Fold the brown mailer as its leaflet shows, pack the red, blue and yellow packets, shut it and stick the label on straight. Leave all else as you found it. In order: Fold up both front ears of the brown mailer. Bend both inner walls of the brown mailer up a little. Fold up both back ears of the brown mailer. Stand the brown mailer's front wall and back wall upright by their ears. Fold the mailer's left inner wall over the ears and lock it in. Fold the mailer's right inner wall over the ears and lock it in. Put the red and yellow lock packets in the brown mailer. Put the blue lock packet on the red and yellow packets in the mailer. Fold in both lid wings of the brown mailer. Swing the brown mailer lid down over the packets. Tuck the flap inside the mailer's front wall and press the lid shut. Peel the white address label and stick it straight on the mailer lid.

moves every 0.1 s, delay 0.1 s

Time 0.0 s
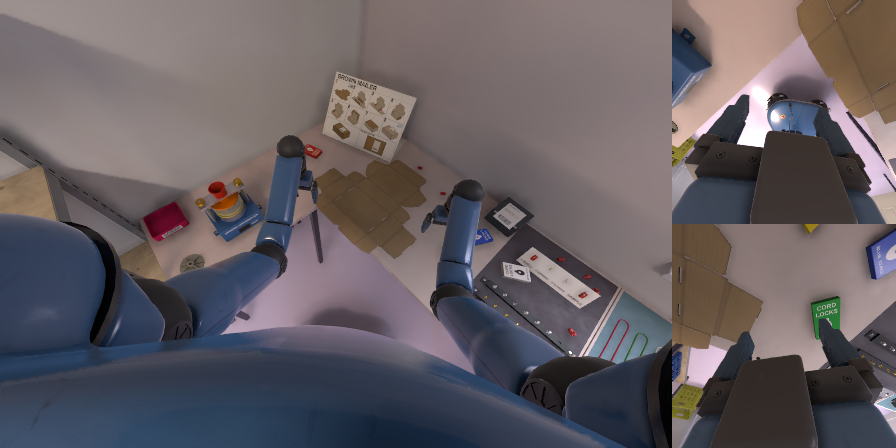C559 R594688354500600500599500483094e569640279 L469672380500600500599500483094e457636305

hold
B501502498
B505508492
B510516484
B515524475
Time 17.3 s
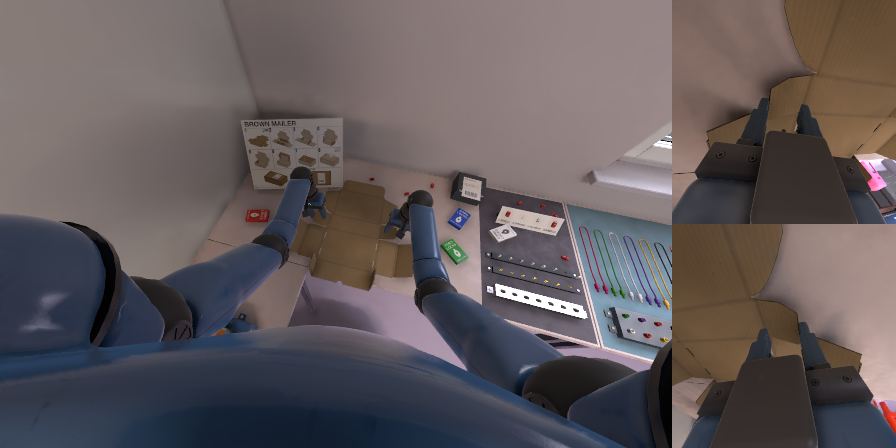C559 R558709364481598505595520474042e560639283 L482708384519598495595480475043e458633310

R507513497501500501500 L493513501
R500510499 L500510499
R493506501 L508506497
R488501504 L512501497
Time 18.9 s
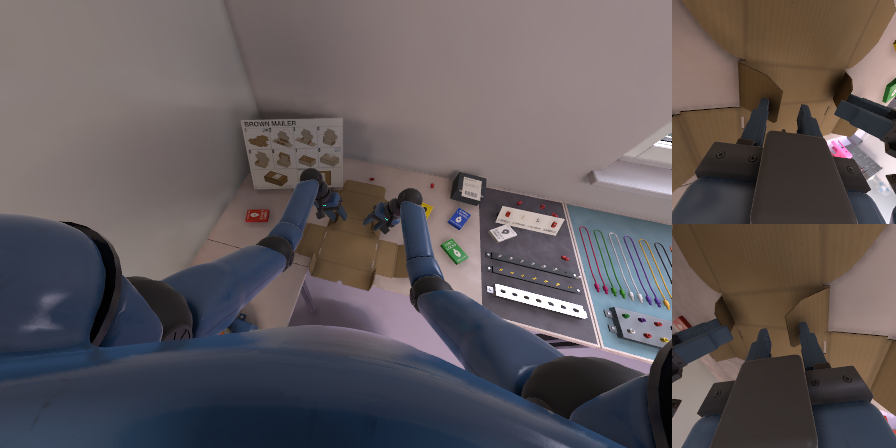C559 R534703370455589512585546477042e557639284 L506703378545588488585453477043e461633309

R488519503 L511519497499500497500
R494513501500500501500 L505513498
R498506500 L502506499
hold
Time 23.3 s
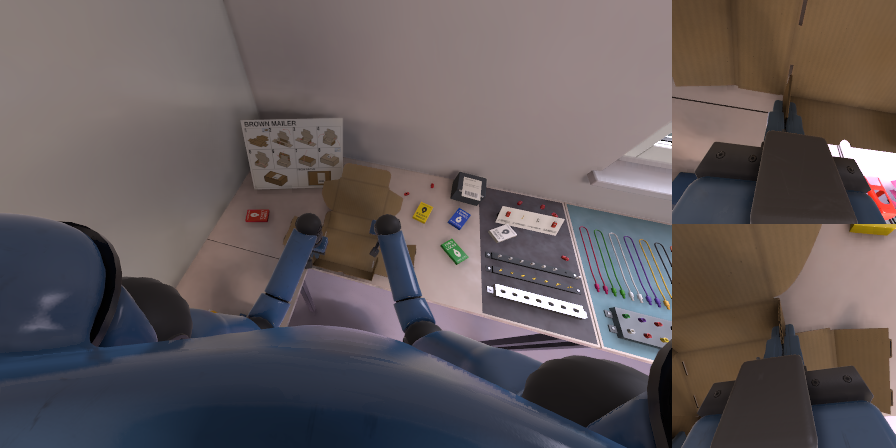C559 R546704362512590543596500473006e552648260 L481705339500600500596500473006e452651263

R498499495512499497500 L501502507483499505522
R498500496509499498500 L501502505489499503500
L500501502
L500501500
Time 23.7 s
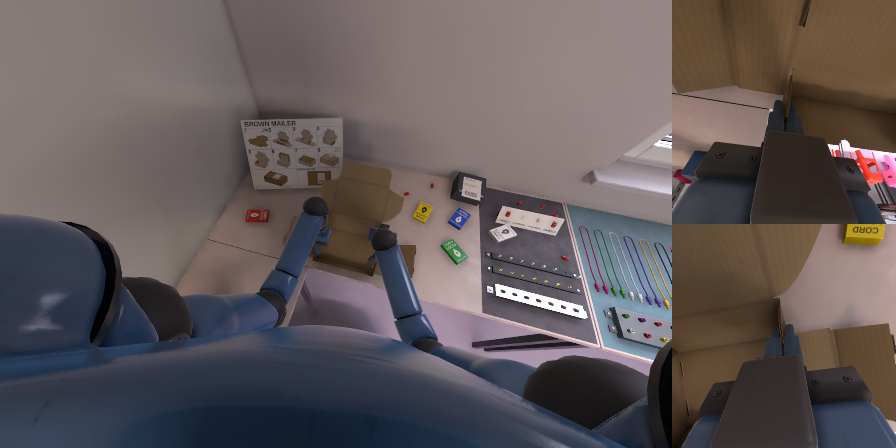C559 R545703361515582555596500473006e553650250 L482705341495598480596500473009e457648278

L500501500500500500500
L500500500
L500499501
R501500500 L503500510
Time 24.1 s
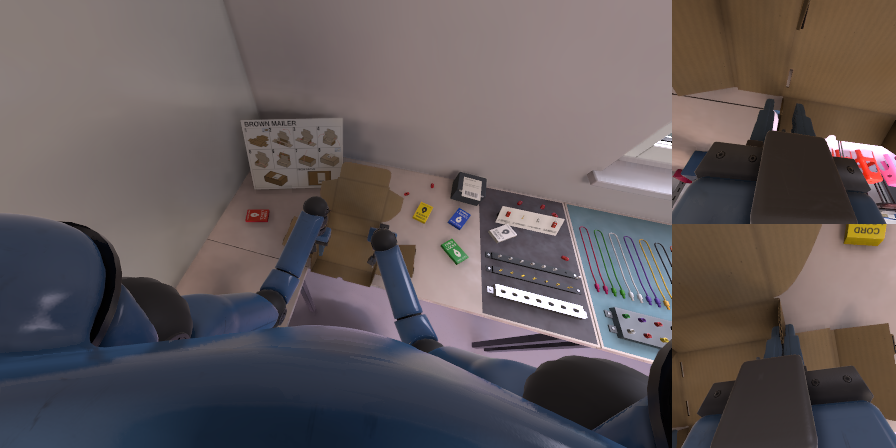C559 R545703361515582555596500473006e553650250 L482705342495598480596500473028e457648278

L506500523499500501500
L509499535
L512499544498500500500
L513499548498500500500
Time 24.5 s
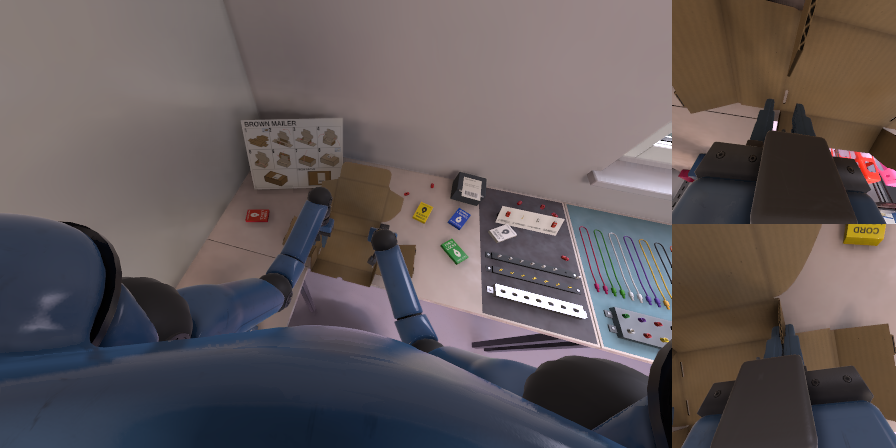C559 R545703361515582555596500473006e553650250 L485705353494597478596500473028e461645288

L513499549498500501500
L511499542
L509499533499500500472
L505500518
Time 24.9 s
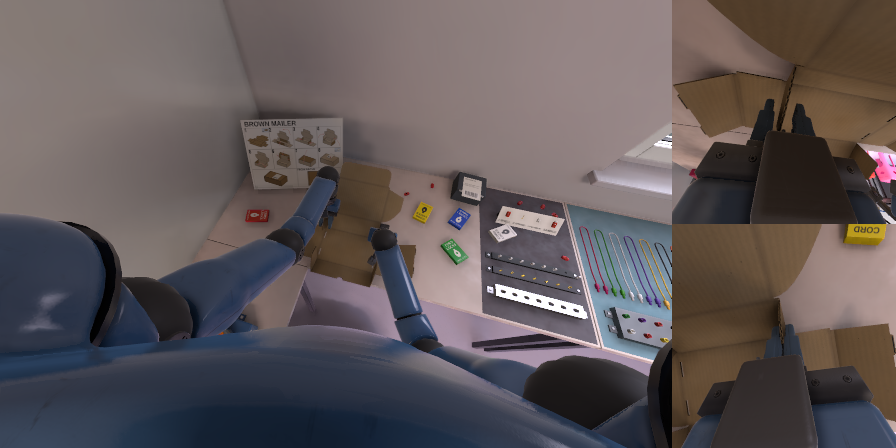C559 R545703360515582555596500473006e553650250 L490705372493597475596500473028e468630311

L502499506
hold
hold
hold
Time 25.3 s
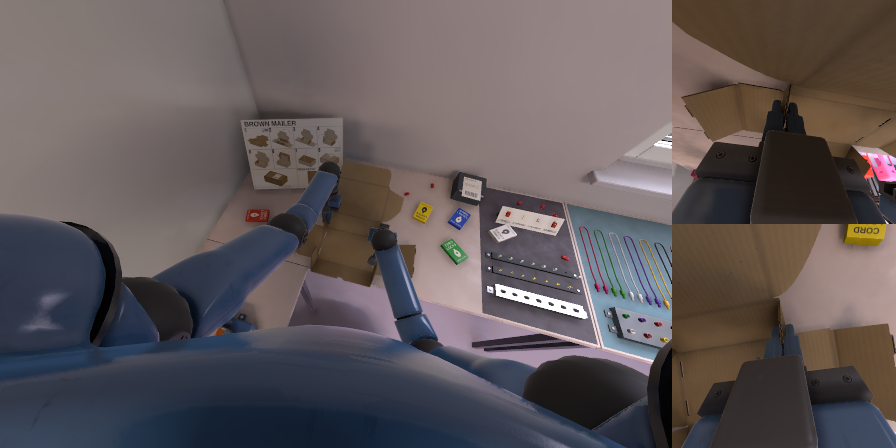C559 R545703361515582555596500473006e553650250 L491705376493597475596500473007e471623319

R500500500501500500522
hold
hold
hold
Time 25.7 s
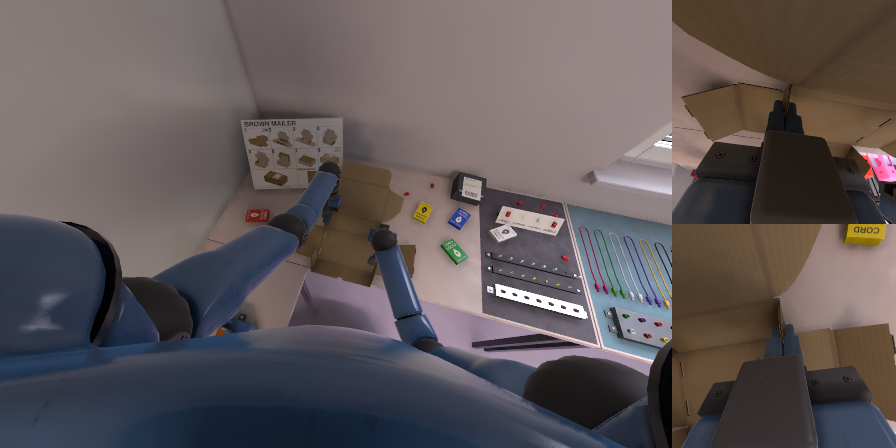C559 R545703360515582555596500473006e553650250 L491705376493597475596500473006e470623318

hold
hold
hold
hold
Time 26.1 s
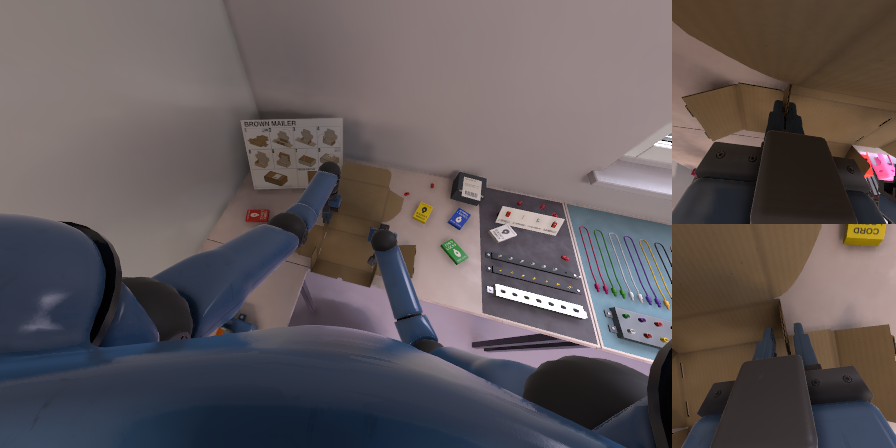C559 R545703361515582555596500473028e553650250 L491705376493596474596500473006e471623319

R498489491497500501500 L499501499507500498500
R495478482494499501500 L499501496513500497500
R492472473491497500500 L498500493515500496500
R491472468490492499522 L498501493515500496500
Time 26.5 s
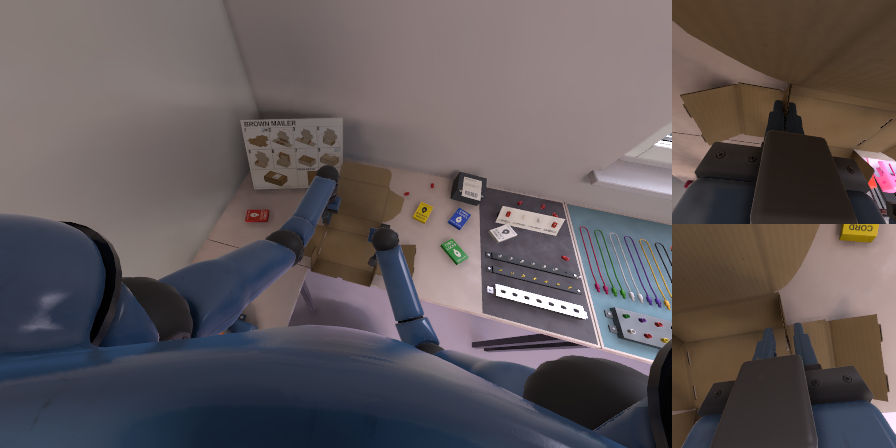C559 R544698355514585551597500474028e553650248 L491705374496599486596500473006e468630311

R492481470490481494500 L498501494515500496500
R493491475491470490500 L499502494514500496500
R493496477491464488500 L499502495514500496500
R493498477492464487500 L499502495515500496500
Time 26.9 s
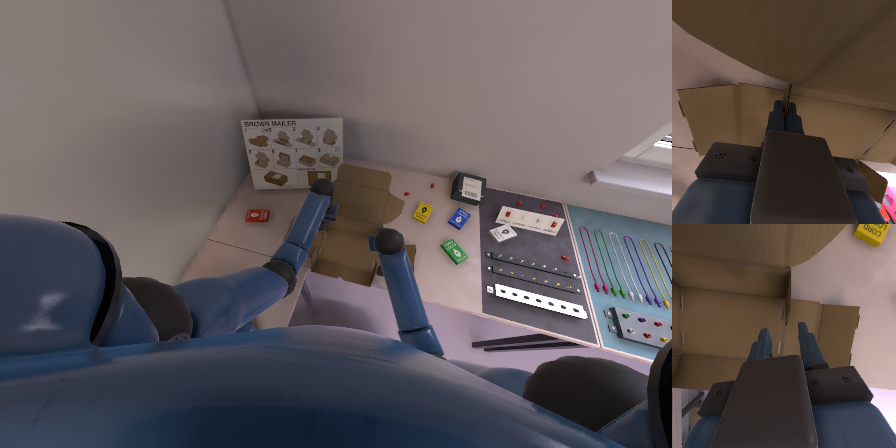C559 R541690343508591542599487508047e554651243 L490705372502600506596500473006e463641295

R493499475492464487500 L499502494515500496500
R493499474492464488500 L498502494515500496500
R493500474492464488500 L498502495515500496500
R494500475492464487500 L499503495514500496500
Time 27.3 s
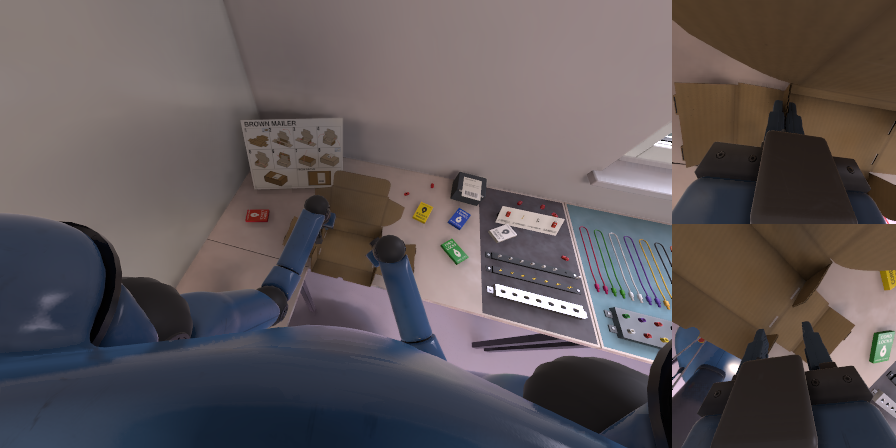C559 R537690332505594534576474560050e556651237 L490706370508596528596500473006e458647281

R494502476491464487500 L499503495514500496500
R495506477492466488500 L499503496514500496500
R496513481495478493500 L499503496514500496500
R497518487497490497500 L499503496514500496500
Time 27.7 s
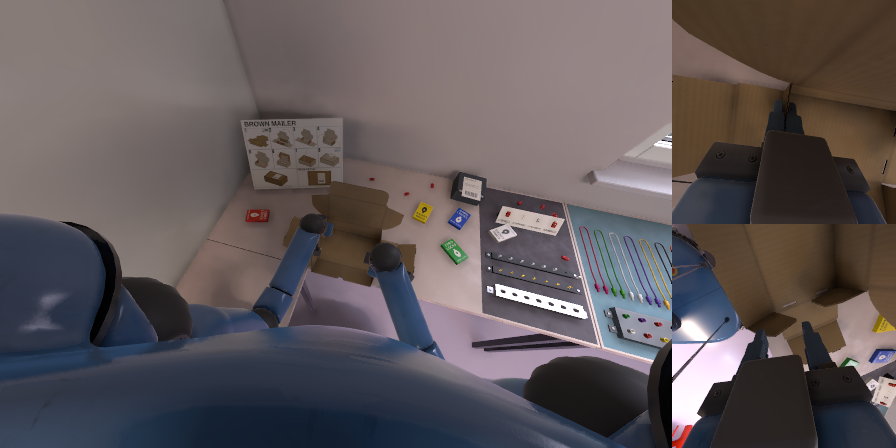C559 R535692322507596526531473591050e557651233 L489707368513587547596500473006e453650267

R500512500497497499500 L499502497
R503502513496499501500 L500501499503500499500
R505498520494500502500
R505500521492500502500
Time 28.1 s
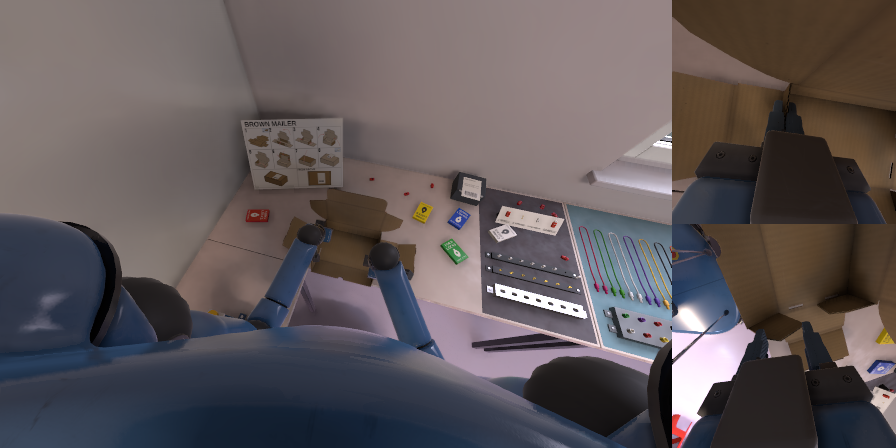C559 R535695323506598521526479594050e557651235 L489707367515582555596500474006e451651261

R506503520491501502500
R506505520491501503500
R506506520492500503500
R506508520493500502500
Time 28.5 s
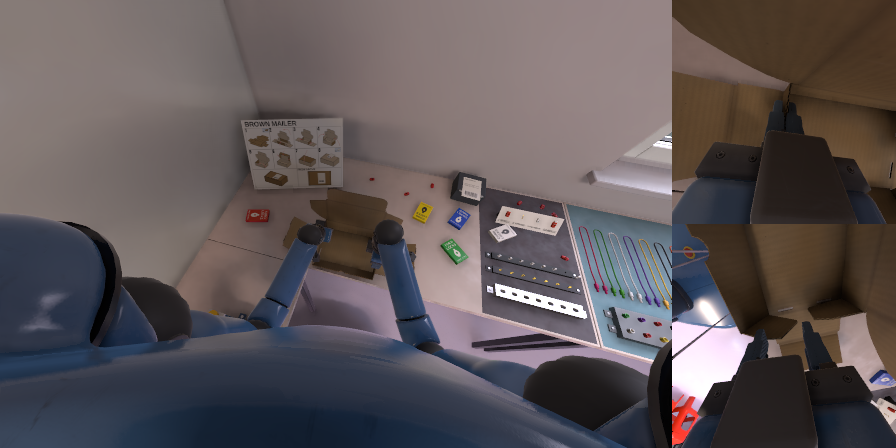C559 R538695332502600507526493596050e553650249 L489707367515582555596500474006e451651261

R506509520495500501500
R507509520497500500500
R506511519
R505512518501501500500
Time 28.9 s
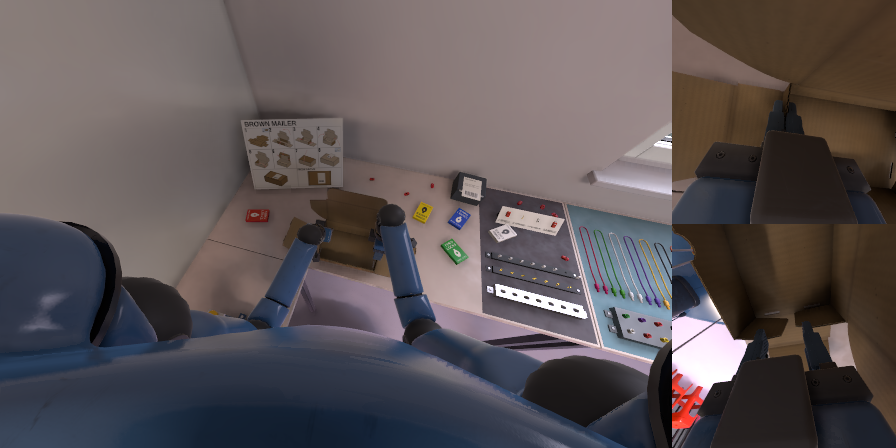C559 R540697340500600499526501597050e552648261 L489707367515582555596500474006e451651261

R501509511
R497506504
hold
hold
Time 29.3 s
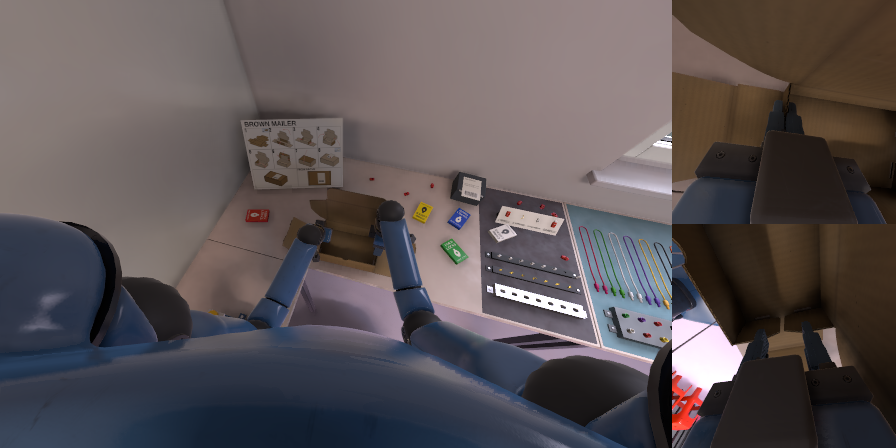C559 R540699344501600499527500596050e552647266 L489707367515582555597500474006e451651262

R498506501
hold
hold
hold
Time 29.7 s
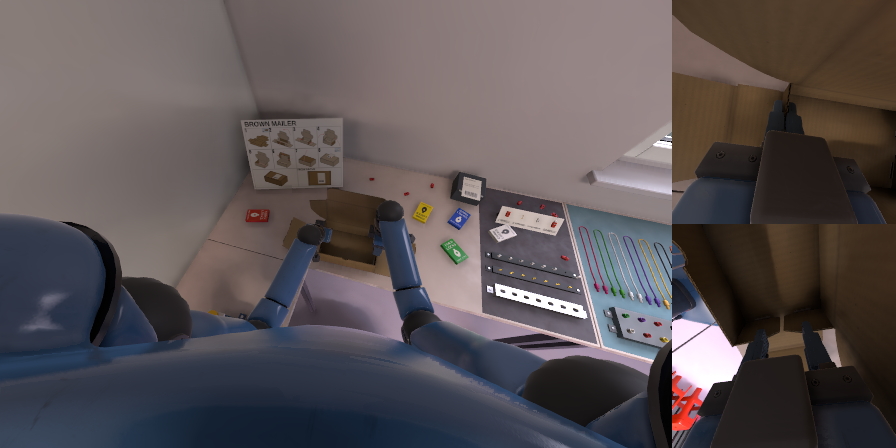C559 R540699344501600500527500596049e551647266 L489707367515582555597500474006e451651261

R499505500 L501500501501501500522
hold
hold
hold
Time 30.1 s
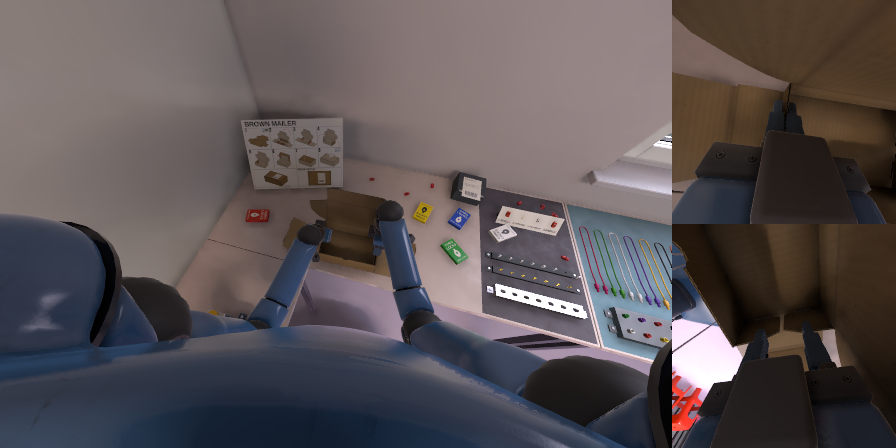C559 R540699344501600500527500596050e551647266 L489707367515582555596500474009e451651261

hold
hold
L500499500499500500500
L499489496494500502500
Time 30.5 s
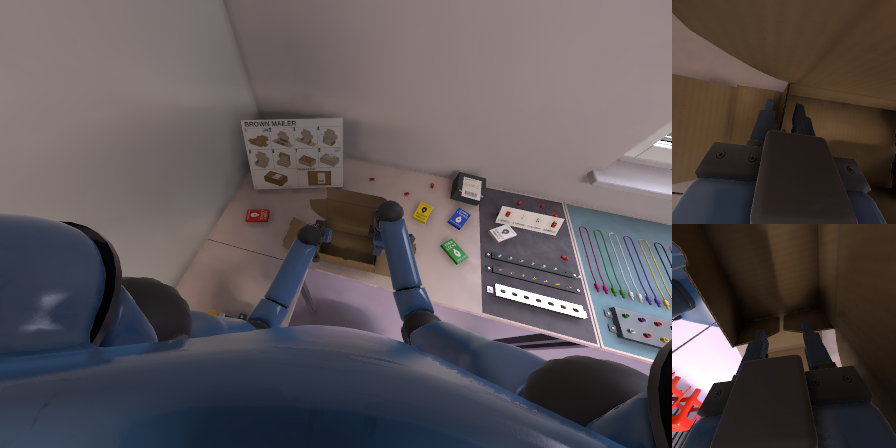C559 R540699344501600500527500596050e551647266 L489707367516582555596500473028e451651261

L496478492488499504500
L489469489481498505500
L479467488476498506472
L463478495479499505500
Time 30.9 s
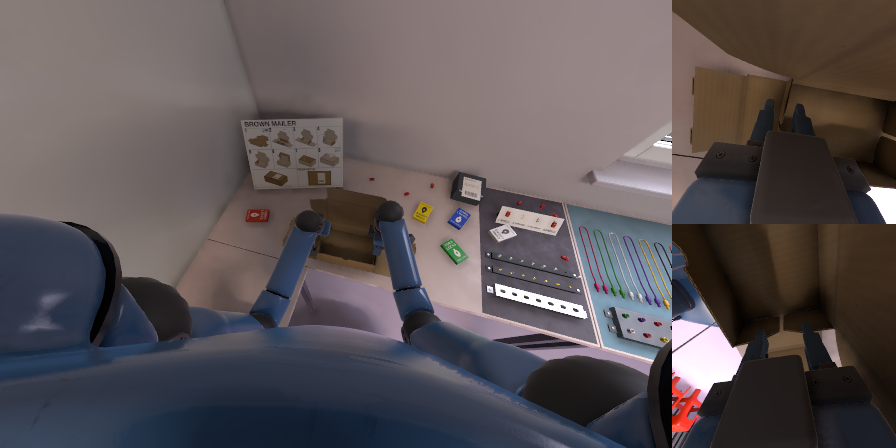C559 R540699344500600500527500596050e551647266 L485697363510592537597500475028e452650265

L450494503484500504500
L444503506487500504500
L444505507488500503500
L445508508488500503500
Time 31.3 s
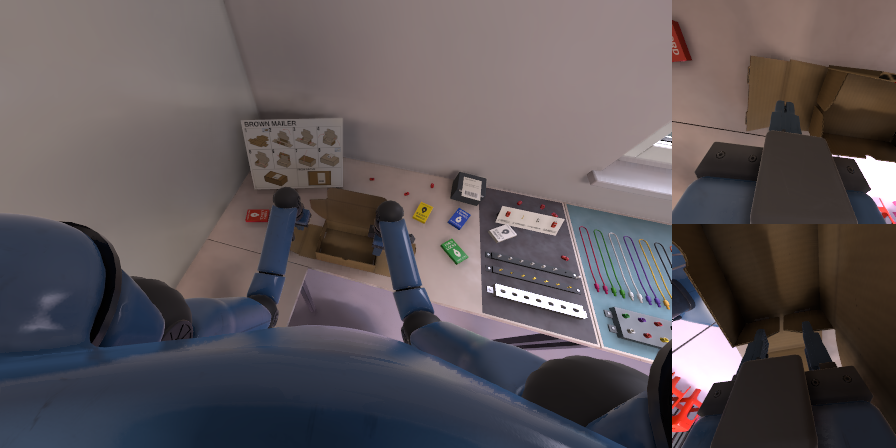C559 R540699344501600500527500596050e551647265 L464694364504599515597500475000e452649276

L449513507488500504500
L465527505492500503500
L483541503496500502500
L495541501
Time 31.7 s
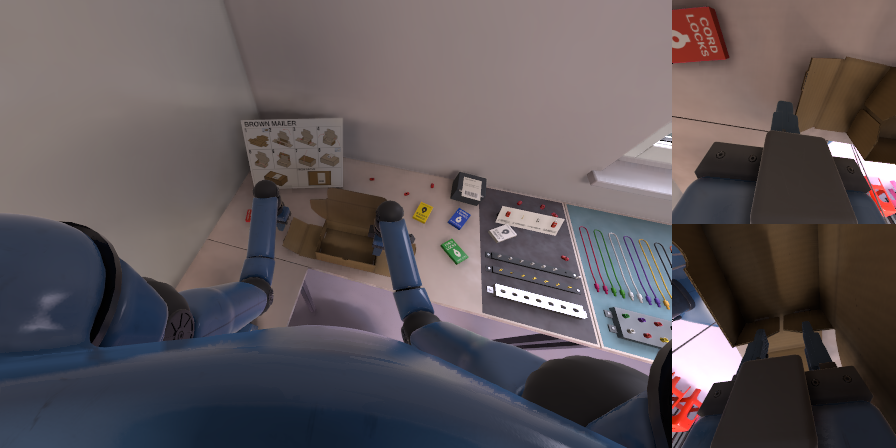C559 R540699344501600500527500596050e552647265 L446704366501600500597499475000e449646286

L502531500500500500500
L509516498500500496500
L514503497499500493540
L514497497498499492540
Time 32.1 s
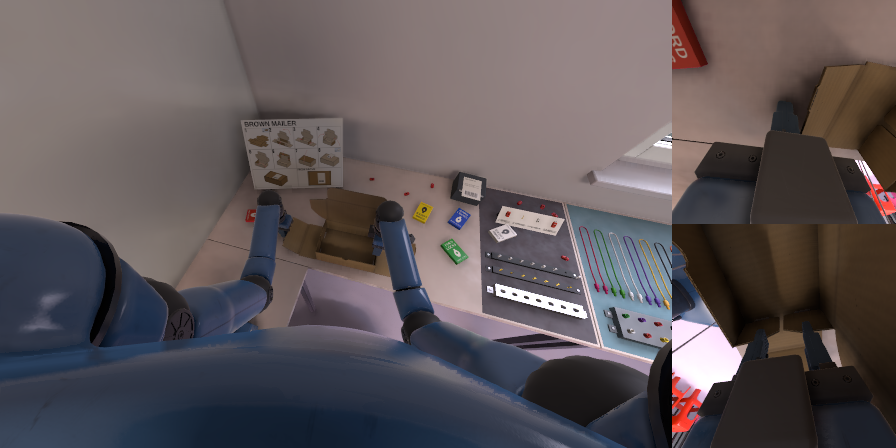C559 R540699344501600500527500596050e551647265 L448714366504600499597496475000e448646287

L512496498498499492540
L511498498498500494540
L510500498499500496535
L511500498499500496500
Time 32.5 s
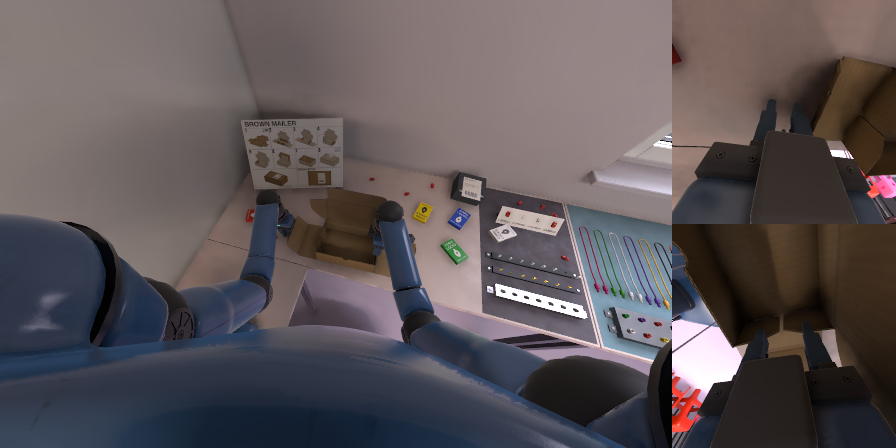C559 R540699344501600500527500596050e552647265 L453713365514599496596485476031e448646288

L511498498499500496500
L510488498499500495500
L510478497498500493500
L514474497498500490500
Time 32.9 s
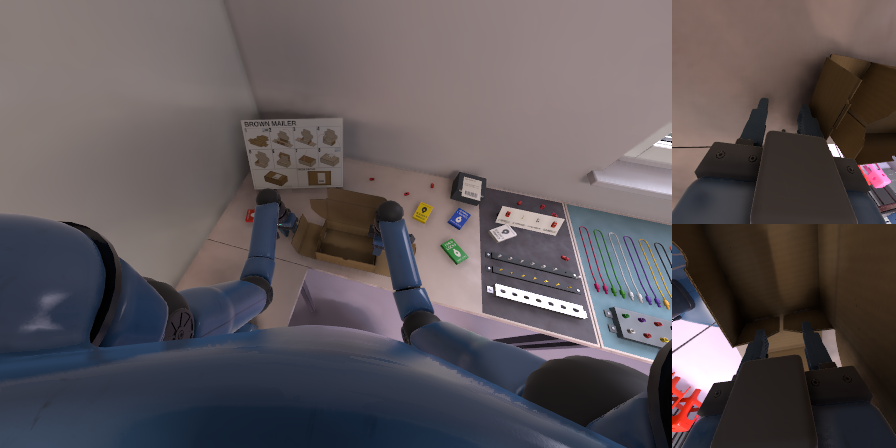C559 R540699344501600500527500596050e551647265 L457709363521598495595478476044e448646287

L518473496497500488500
L523475495496500487500
L528478494496500487500
L533483493497501487500
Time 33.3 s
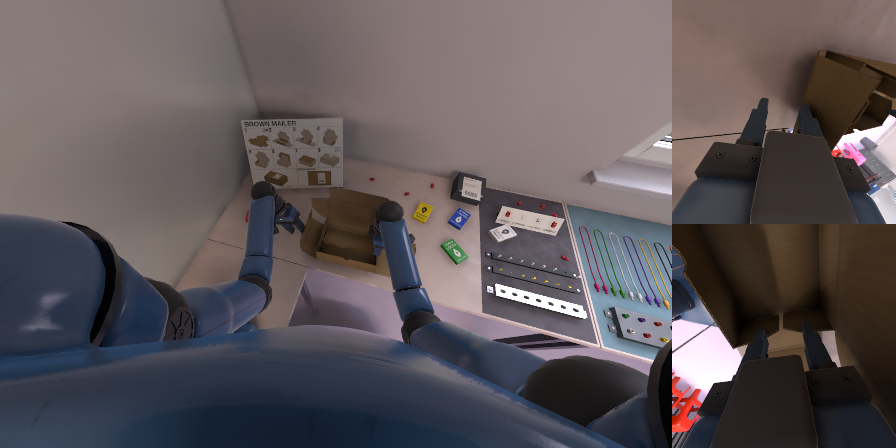C559 R540699344501600500527499596050e552647265 L466698361538592491589461478044e448646287

L536488492497500488500
L538494491497500489500
L539499490497500490500
L529506493499500497500
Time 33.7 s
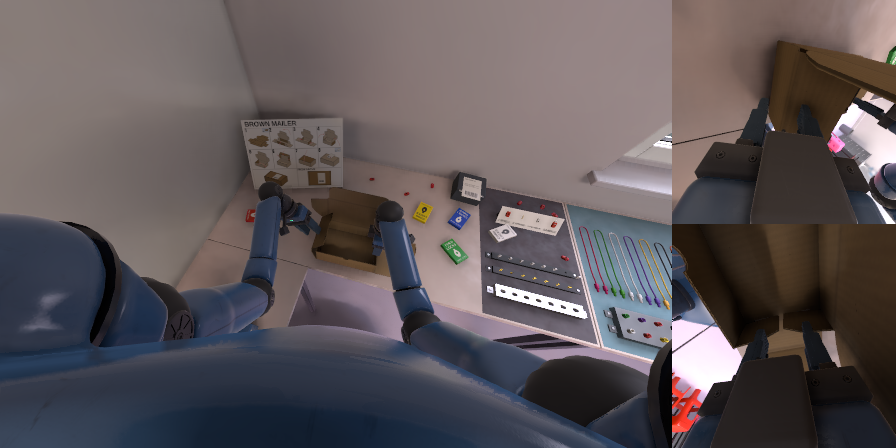C559 R540699344500600500527500596050e552647265 L482694357553584487581445479044e449646286

L518511496501500505500
L511513498503500512500
L507515499506500518500
L505516501511498522500
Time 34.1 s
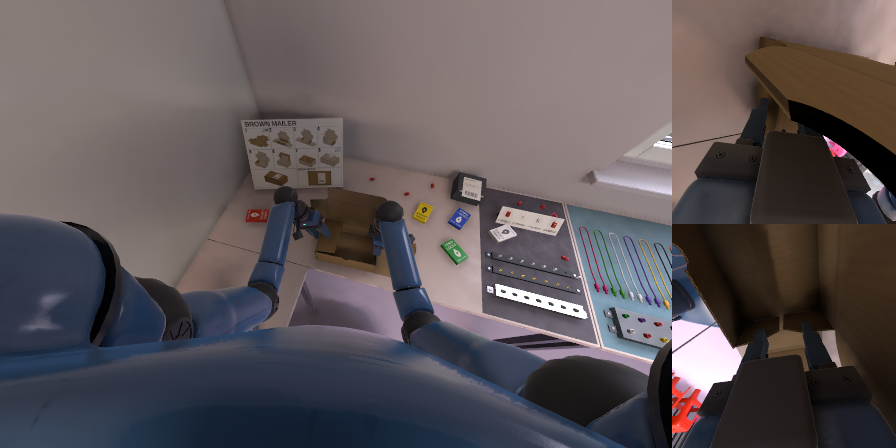C559 R540699344500600500527499596050e552647265 L489698355544589489586455478044e452647283

L503516504517496523500
L502516507523496522500
L500514510527497520500
L493510517529499516500
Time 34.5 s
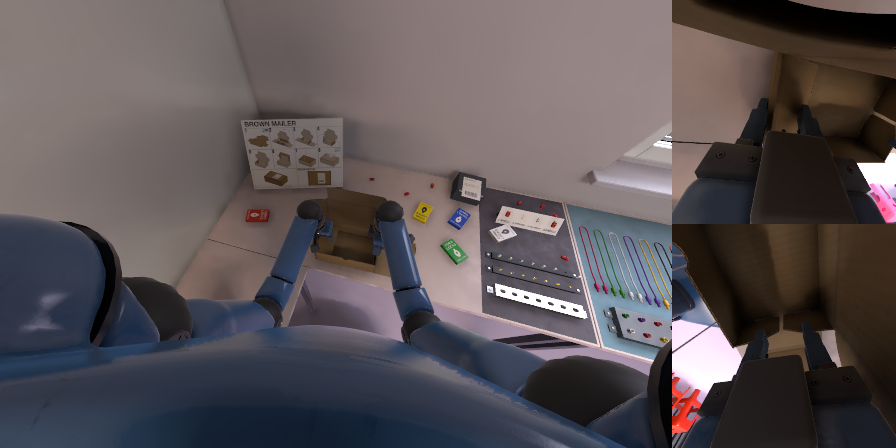C559 R540699344500600500527499596050e551647266 L490705357513598517597492475044e455649274

L488506523529501513500
L491505520529503511500
L497505514527504509478
L499505506516503506500
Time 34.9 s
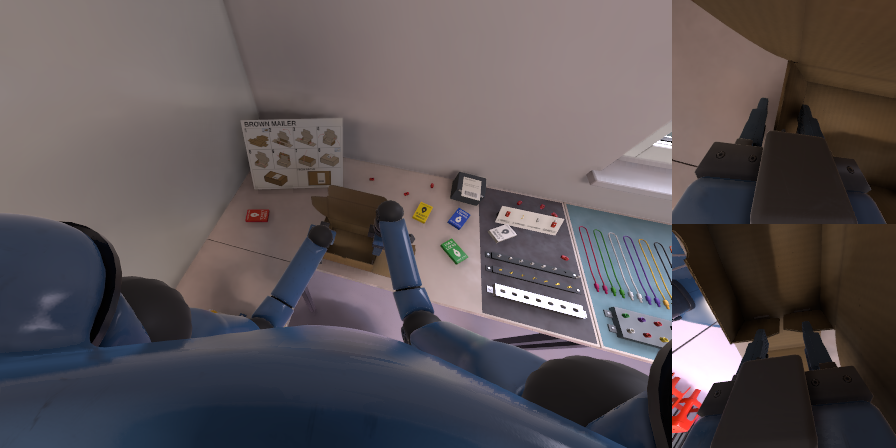C559 R540699344500600500527499596050e551647266 L487707365497582557595520476044e452651263

hold
L498503502501500501500
hold
hold
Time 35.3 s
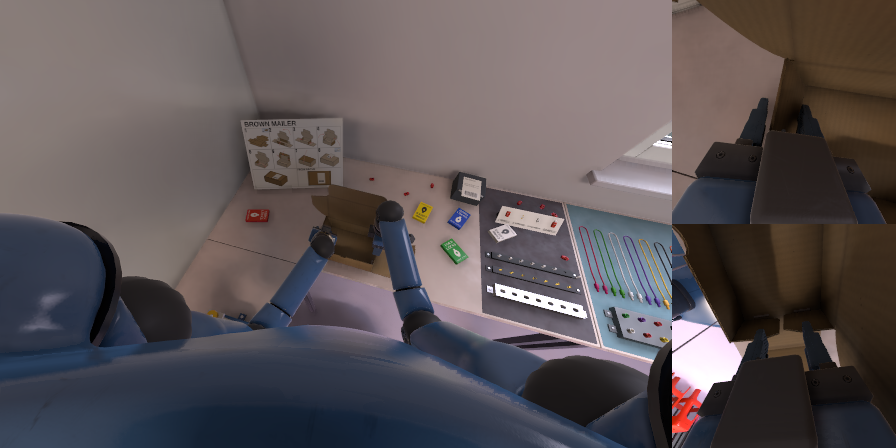C559 R540699344500600500527500596050e551647266 L487707366496576565594526476044e450651259

hold
hold
hold
hold
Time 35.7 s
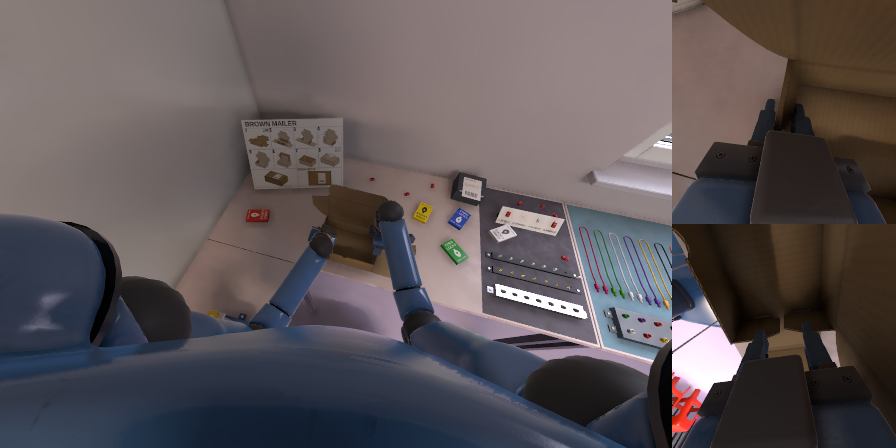C559 R540699344501600500527500596050e552647266 L487707366497576565594525475026e451651259

hold
L500503501500498501495
hold
hold
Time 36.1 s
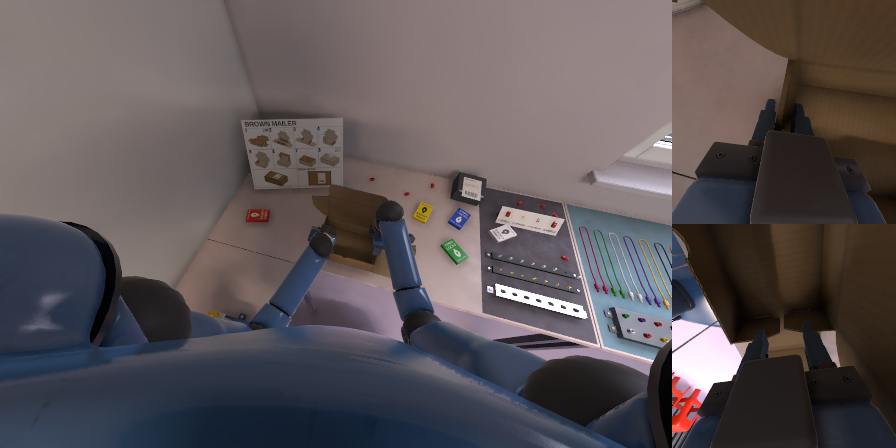C559 R540699344500600500527500596050e552647266 L487707366497576565594525475026e451651259

hold
hold
hold
hold
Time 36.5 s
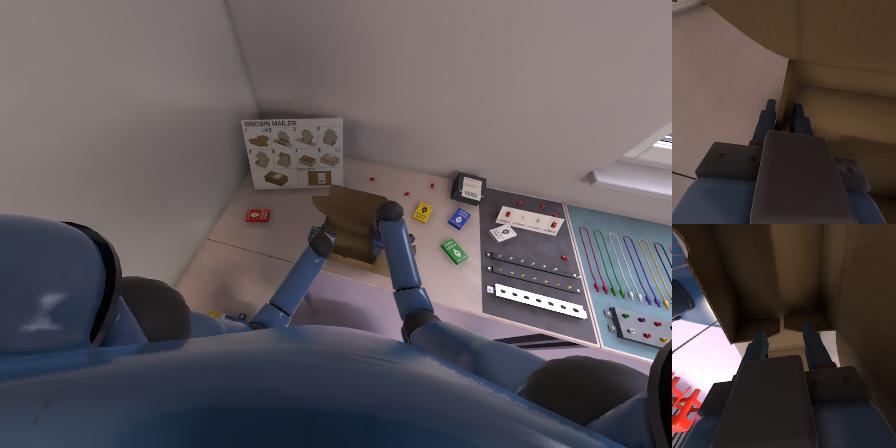C559 R540699344501600500527500596050e552647266 L487707366497576565594525475025e451651259

hold
hold
hold
L499503494
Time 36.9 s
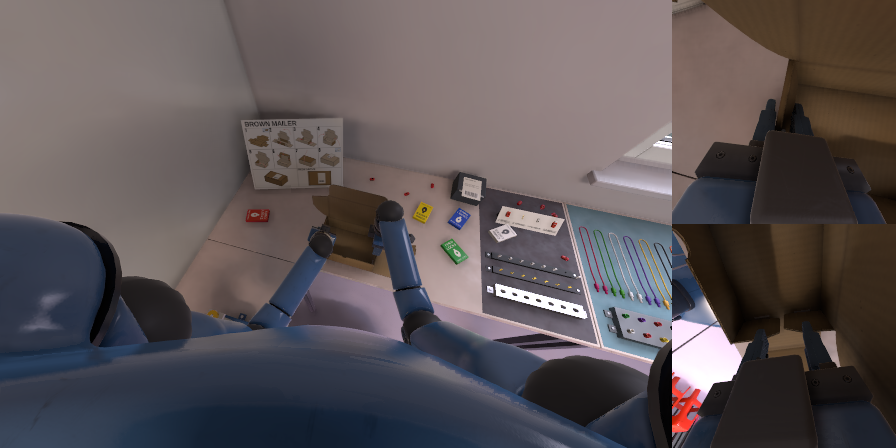C559 R540699344501600500527500596050e552647266 L487707366497576565594525475025e451651259

L497504489
L497510491
L497517496499499501496
L497521497499499502508
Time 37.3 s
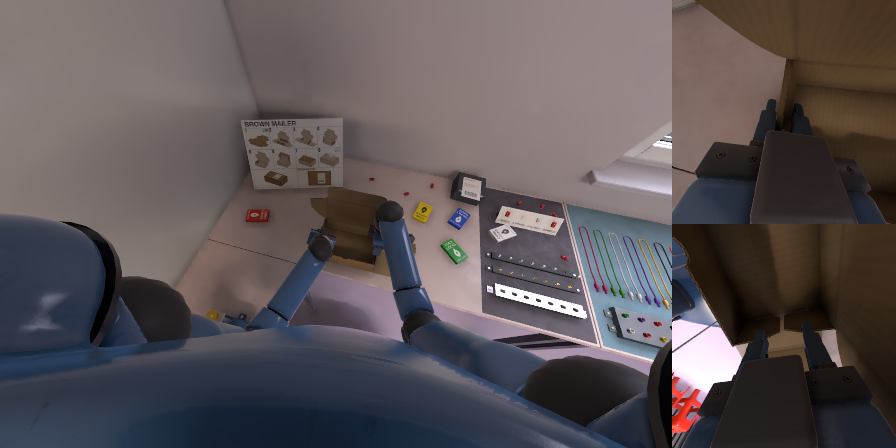C559 R540699345500600501527499596050e552647266 L487708364497575566594525475024e449651257

L497520498499498502500
L498518498
L497517498
L498510498500498502506
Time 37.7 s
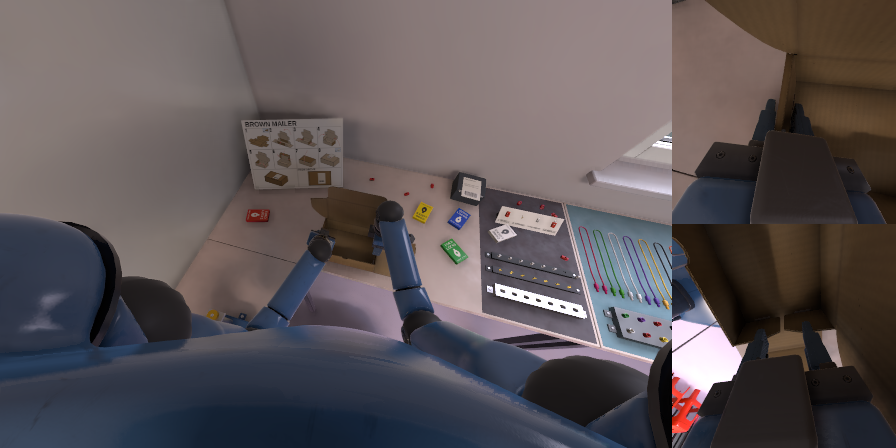C559 R540699345500600501527499596050e552647266 L486710364497576565594525475025e449651258

L498504499
L498503499
hold
L499506499
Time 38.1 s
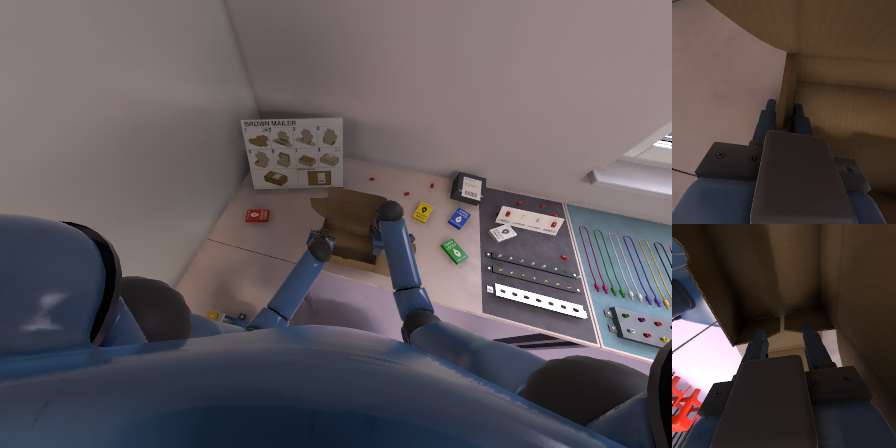C559 R540699344500600500527500596050e552647265 L486710363497576565594525475025e449651256

L499510499
L499513499
L498515499500499502510
L498516499
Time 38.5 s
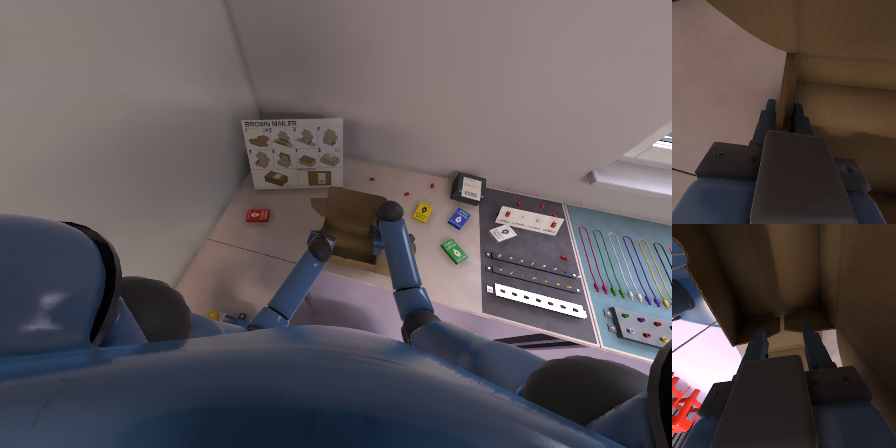C559 R540699345501600501527499596050e552647266 L486710364497576565594525475025e450651258

L498517499
hold
L498517500
L498513500
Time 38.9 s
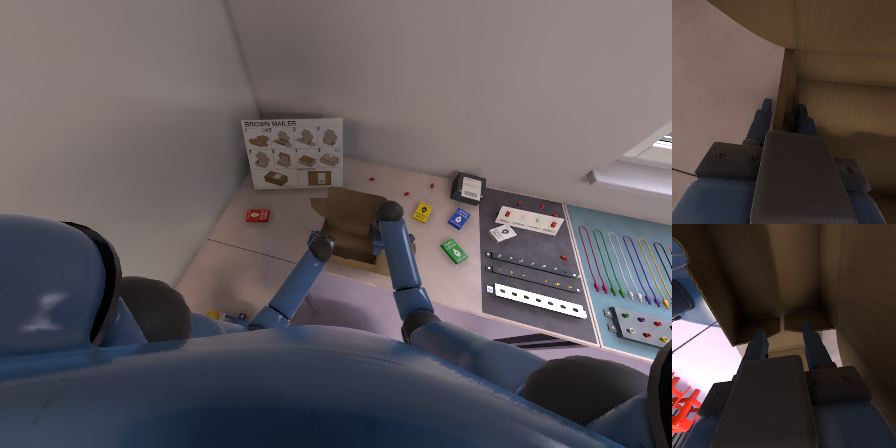C559 R540699345500600500527499596050e551647266 L486711363496577563593525475035e450651258

hold
L498514501
hold
L498514501503498499496
hold
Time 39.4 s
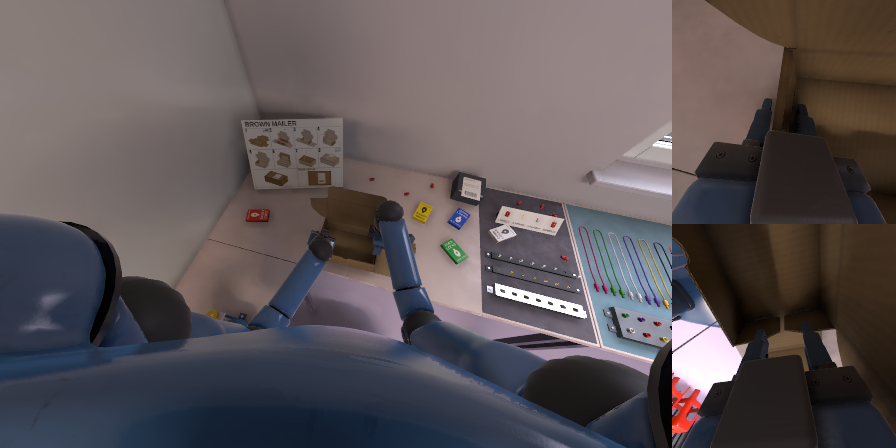C559 R540699345500600501527499596050e552647266 L486711363496578563593526474035e450651259

hold
hold
hold
hold
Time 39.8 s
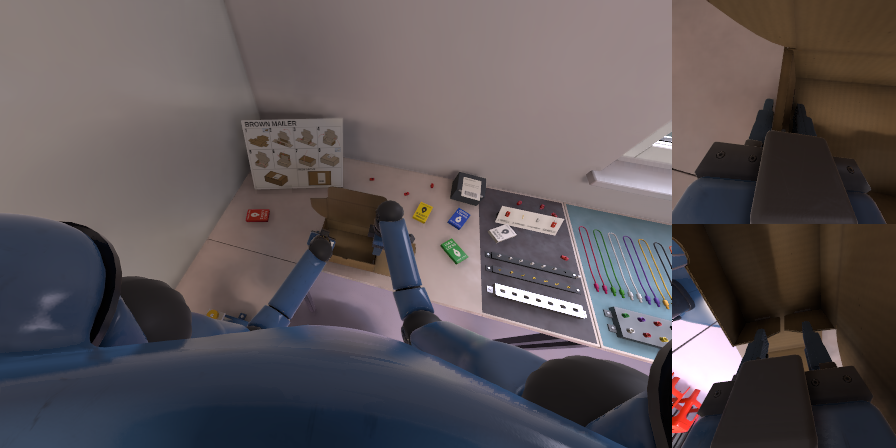C559 R540699345500600501527499596050e552647266 L486711363496578563593525474031e450651259

hold
R504495493499503500500 L498511501503498500495
R509486487499509500500 L498509501
R522485486500521500500 L498506501
R534490485500532500460 L498504500
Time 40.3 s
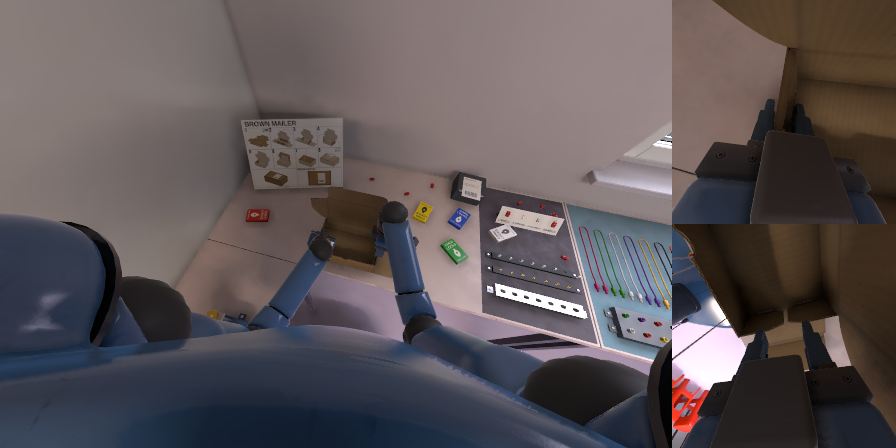C559 R543695340500600500536500593050e552647263 L486711363496578563594525475027e450651258

R540495485500537500460
R539498488500537500460
R536501491499537500500
R533503494499538500500
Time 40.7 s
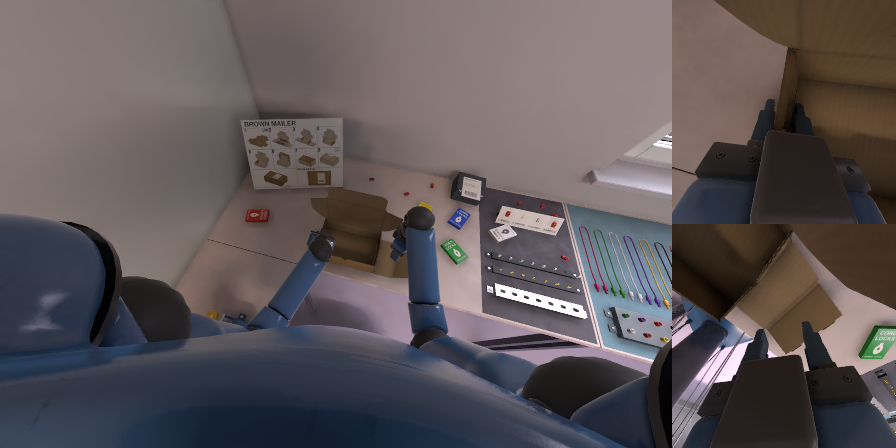C559 R559693334500600500580500560048e556649256 L486711363496577563594525476027e449651257

R532505496500538499460
R532506497500537499500
R530508498500537500500
R526512498500536500500
